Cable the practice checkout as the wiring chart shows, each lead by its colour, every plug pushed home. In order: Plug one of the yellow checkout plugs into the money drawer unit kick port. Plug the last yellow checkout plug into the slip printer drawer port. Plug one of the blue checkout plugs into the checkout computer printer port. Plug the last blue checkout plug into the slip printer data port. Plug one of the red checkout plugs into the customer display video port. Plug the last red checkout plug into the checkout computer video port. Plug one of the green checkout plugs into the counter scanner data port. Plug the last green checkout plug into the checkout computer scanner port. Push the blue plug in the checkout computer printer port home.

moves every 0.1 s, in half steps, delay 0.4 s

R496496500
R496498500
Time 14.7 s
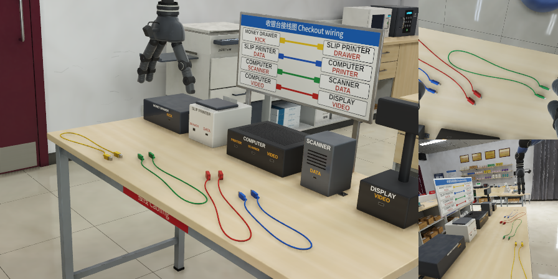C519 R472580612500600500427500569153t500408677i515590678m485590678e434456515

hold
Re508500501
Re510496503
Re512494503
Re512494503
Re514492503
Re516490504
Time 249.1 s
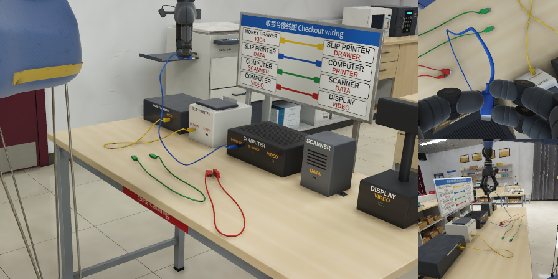C519 R479575684502600500488500599007t500483658i515510661m485515659e537451602

R422540575502482498500e432538580
R427550573502482498500e428536575
R439560568502482500500
R469580551502482500500
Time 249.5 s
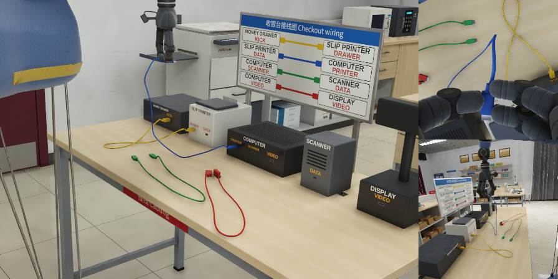C519 R463582700502600500476501597007t500483658i515510661m485515659e523454622

R501594532504484498500
R531600507504484500500e512580503
R552596487504482500500
R565588472504482500500
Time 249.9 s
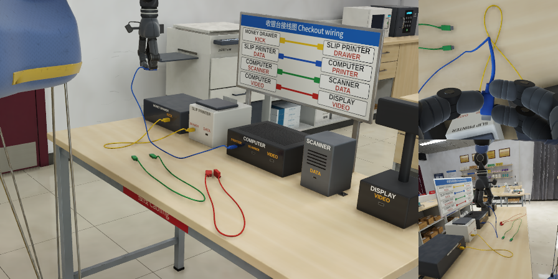C519 R448593716502600499463501593007t500483658i515510661m485515659e508462638

R568580462502484498500
R573576457502484498500e544538466
R573570455502482500500
R575568455502482500500
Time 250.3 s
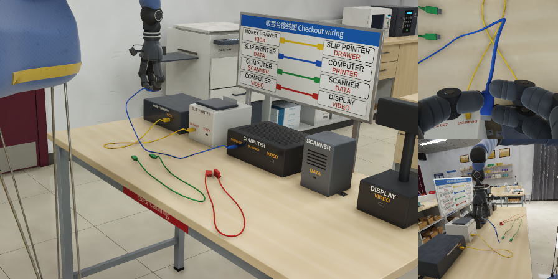C519 R453614719502600500451501587007t500483658i515510661m485515659e508476641

R577566457502484498500e540532466
R574560465500490498500e529530471
R567554474e525536474
R554542487e518530478
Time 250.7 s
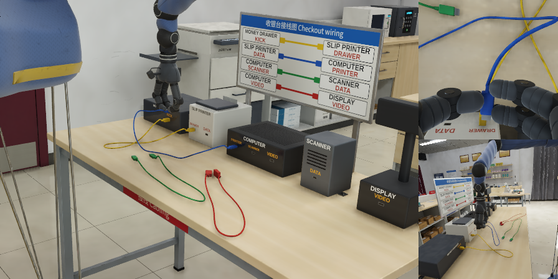C519 R468630711502600502441500580007t500483658i515510661m485515659e517484633

R541532494e509524489
R522514498
hold
hold
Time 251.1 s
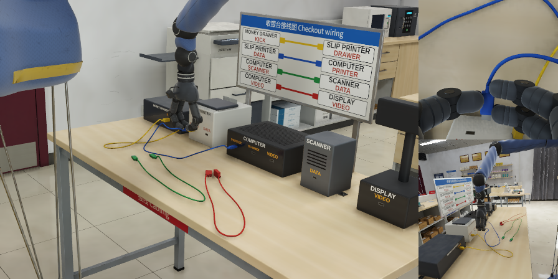C519 R484644703503600502434500575007t500483658i515510661m485515659e524490626

hold
R505498509502500498500
R511500515
R512498517500500498500
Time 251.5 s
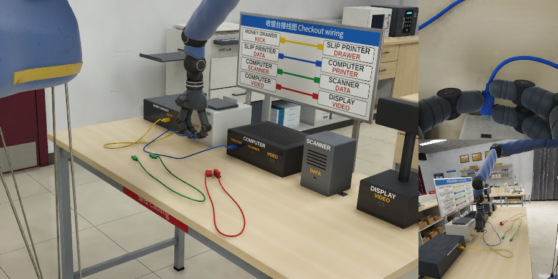C519 R490649702503600502434500576007t500483658i515510661m485515659e525493625

R511498513500500496500
R507496509
R503498506
R503496506
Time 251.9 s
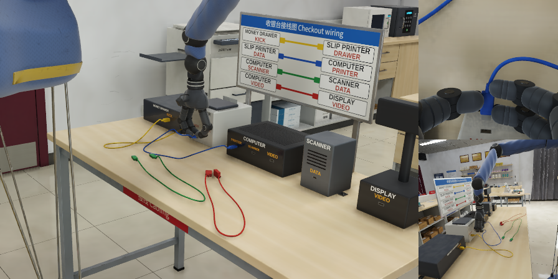C519 R492649704503600503434500576007t500483658i515510661m485515659e525493625

R504498504
R504498504
R502498504
R502496502
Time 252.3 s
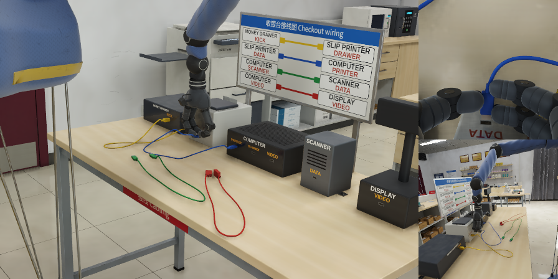C519 R494649706505600503434501576007t500483658i515510661m485515659e524493626

R502496502
hold
hold
hold
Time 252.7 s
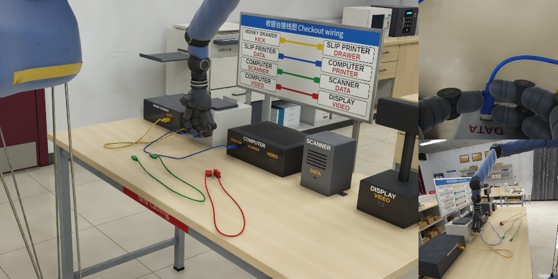C519 R495649707505600503434501576007t500484658i515510661m485515659e524494626

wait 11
R502496502
R504496504
R503496506
R505496507
hold
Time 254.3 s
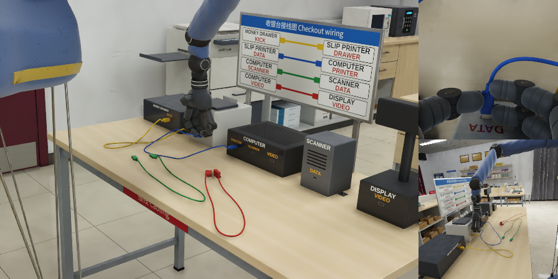C519 R495649707505600503434501575007t500484658i515510661m485515660e524494626

hold
hold
R504498504
R505498507
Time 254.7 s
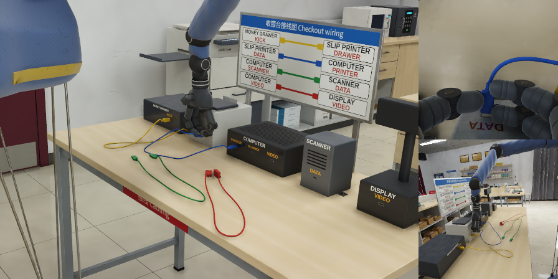C519 R496649708505600503434501575007t500483658i515510661m485515660e524494626

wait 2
R502498502t500512493i500488493
R498498500t500508495i500494495m500495497
Rt500499499i500504498m500502499
Rt500493501i500511499m500507500
Rt500492502i500513500m500508501
Rt500493501
Rt500497500i500504500
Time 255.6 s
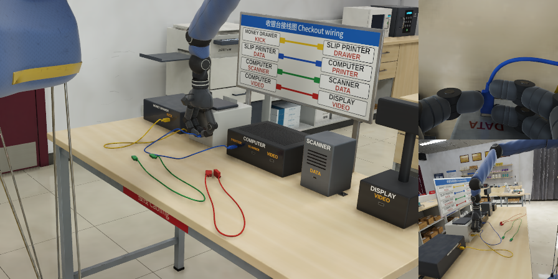C519 R496649708505600503434501575007t500483658i515510661m485515660e524494626

hold
hold
R494504497502496500500
R492510497502492500500e505520492
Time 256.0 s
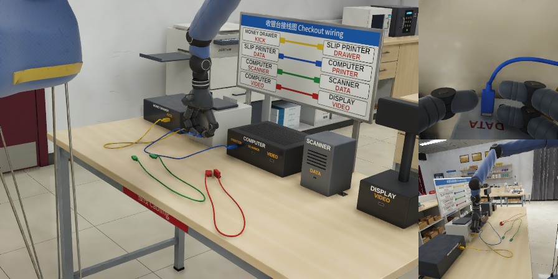C519 R496649708505600503434501576023t500477659i515522660m485522660e524494626

R492512495502490498500e507528489
R492512495502490498500e505530492
R494506497502492500500
hold
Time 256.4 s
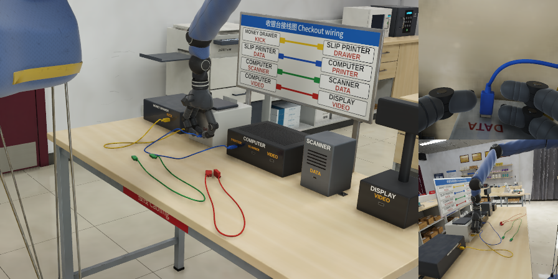C519 R496650708505600504433500574025t500476659i515523660m485523660e524494626

R498496500
hold
Rt500506500i500496500m500496500
Rt500507500i500495500m500495500e500512498
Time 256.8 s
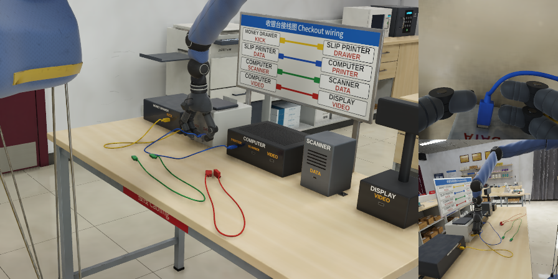C519 R495652707505600505428499570025t500476659i515523660m485523660e526498624

Rm500495500e503518494
Rt500504500i500495500m500495500
Rt500498500i500495500m500495500
Ri500495500m500495500
Ri500495500m500500499
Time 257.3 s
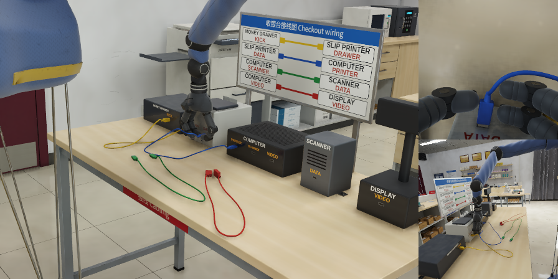C519 R495652707505600506428499570018t500480659i515520660m485520660e526499624

Ri500495500
Ri500495500
Ri500495500m500501500
Rt500504499i500499499m500498500
